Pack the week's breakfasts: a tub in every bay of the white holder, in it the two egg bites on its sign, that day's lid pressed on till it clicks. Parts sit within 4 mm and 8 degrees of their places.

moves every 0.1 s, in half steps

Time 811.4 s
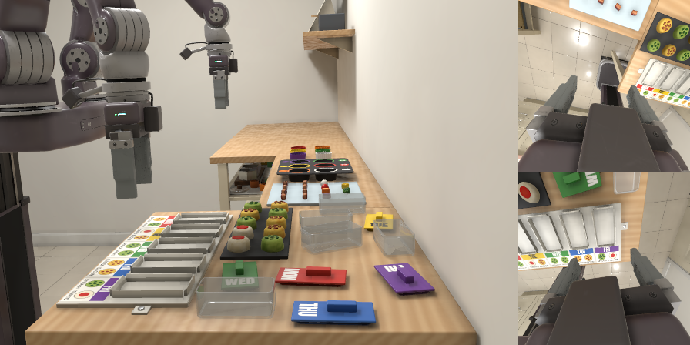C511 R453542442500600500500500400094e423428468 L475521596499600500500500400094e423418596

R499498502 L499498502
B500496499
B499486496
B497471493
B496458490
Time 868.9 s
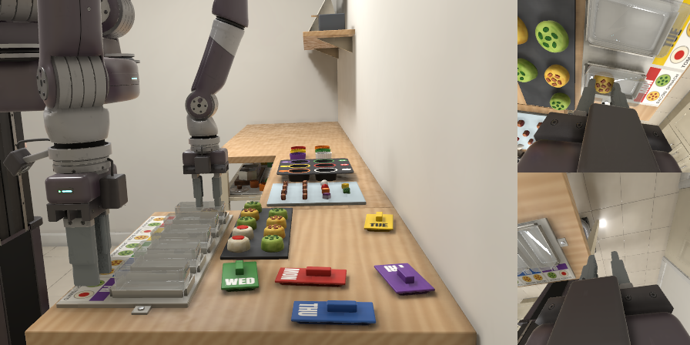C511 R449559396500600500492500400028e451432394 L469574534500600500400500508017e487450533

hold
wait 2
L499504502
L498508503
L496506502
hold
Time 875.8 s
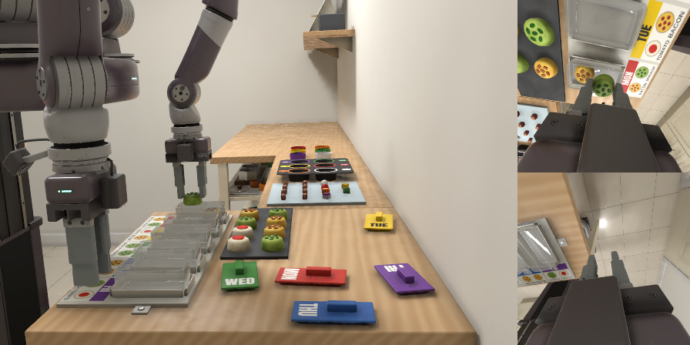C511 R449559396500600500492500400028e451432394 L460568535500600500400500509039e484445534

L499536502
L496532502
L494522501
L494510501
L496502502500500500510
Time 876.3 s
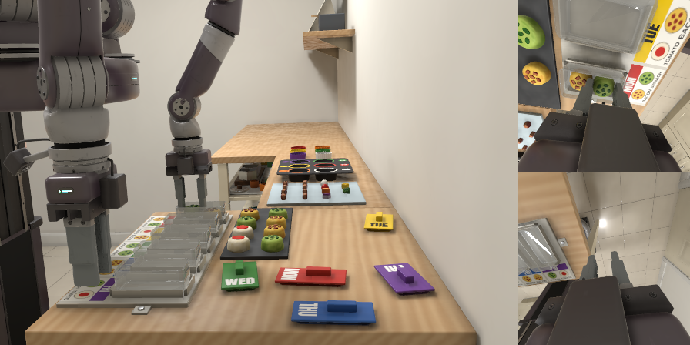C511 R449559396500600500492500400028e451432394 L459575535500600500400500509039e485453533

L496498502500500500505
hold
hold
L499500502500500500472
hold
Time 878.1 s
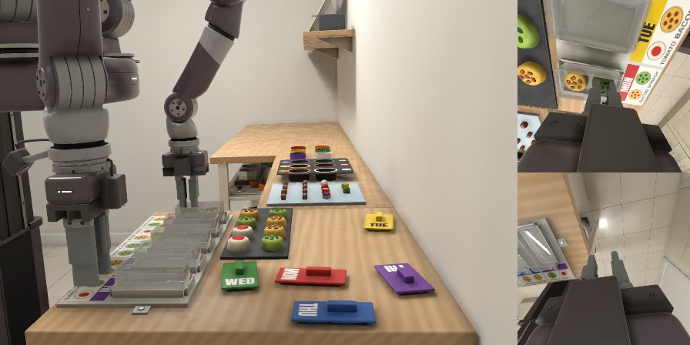C511 R449559396500600500492500400028e450432394 L457575535500600500400500509015e486454533

hold
hold
hold
L496490502
L497476501
L503464495
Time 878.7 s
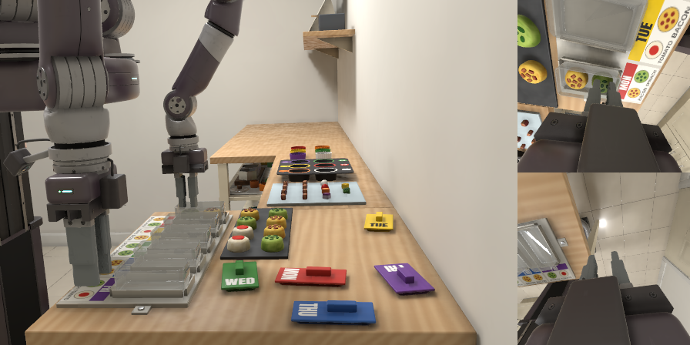C511 R449559396500600500492500400028e450432394 L457573535500600500400500509015e486452533

L512462486
L532472464
L551484440500500500535
L562492426
L569498421
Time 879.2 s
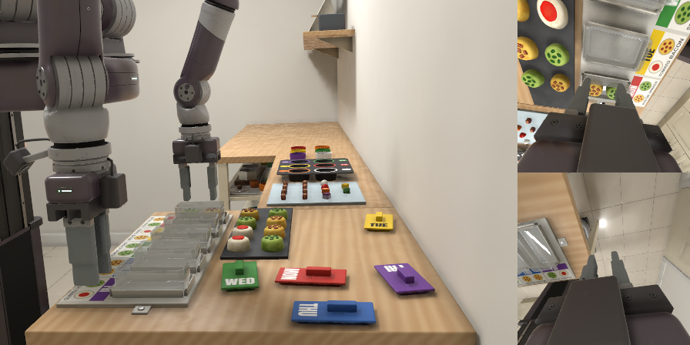C511 R449559396500600500492500400028e450432394 L467567524500600501400500509050e483441519

L570500419497500501500
L569500421
L566504424
L561508432
L540514455
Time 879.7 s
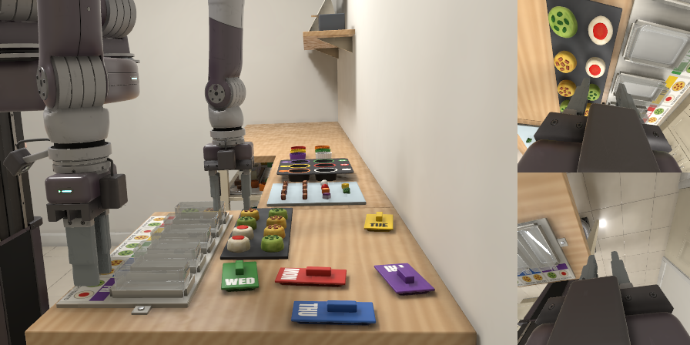C511 R449559396500600500492500400028e450432394 L486568503500600500400500508050e481441506

L520518477
L507512493
hold
hold
hold
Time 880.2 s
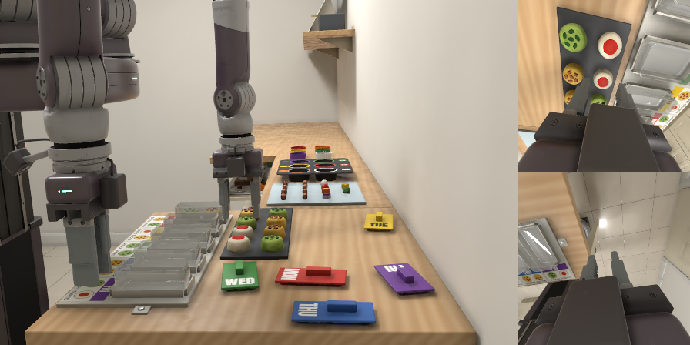C511 R449559396500600500492500400028e450432394 L489571500500600500400500509050e482444504

hold
L499514504500500500497
L500528507500500500496
L500534507500500500497
L498532506
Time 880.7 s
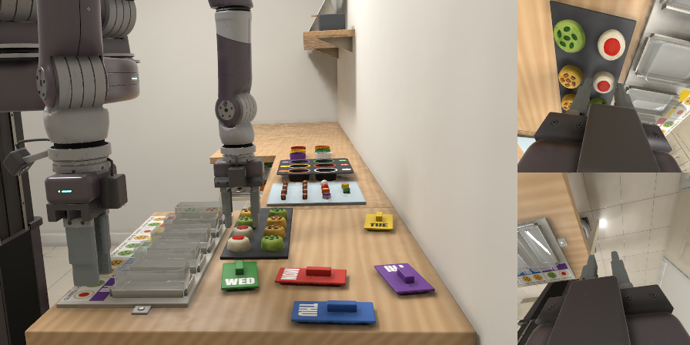C511 R449559396500600500492500400028e450432394 L489576501500600500400500509044e483448504

L498520503
hold
L499498502
L499498502498500499497
hold
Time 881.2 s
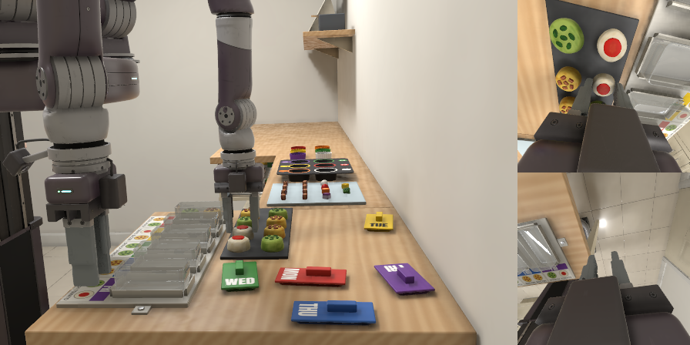C511 R449559396500600500492500400028e450432394 L489578501500600500400500509041e483451504

L499498502500500500497
hold
L499498502500500500497
hold
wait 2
L498486503
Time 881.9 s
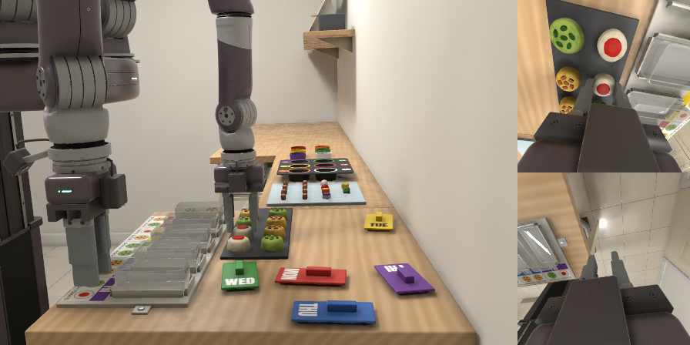C511 R449559396500600500492500400028e450432394 L489578501500600500400500509038e483451504

L495470504
L484448509
L468434515
L447440524
L426458534
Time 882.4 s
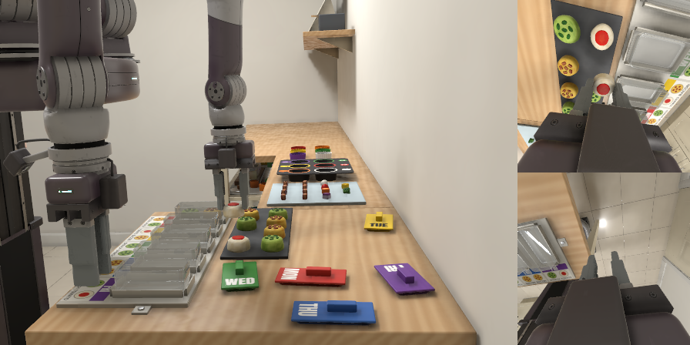C511 R449559396500600500492500400028e450432394 L483565503500600500400500508038e479438505

L415480539
L419496537
L443508527
L468514515
L484510509
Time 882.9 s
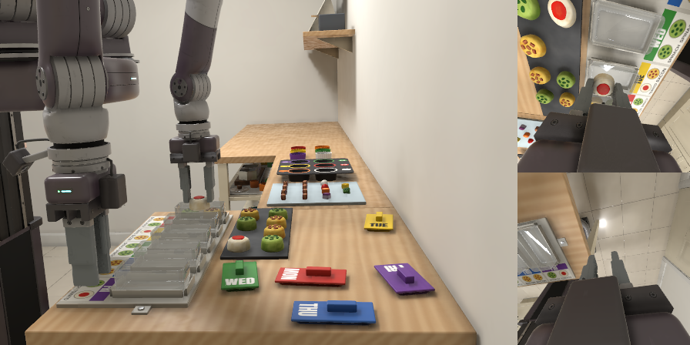C511 R449559396500600500492500400028e450432394 L466564510500600500400500508038e476438505

hold
hold
hold
hold
L499508504500500500497
L500518507
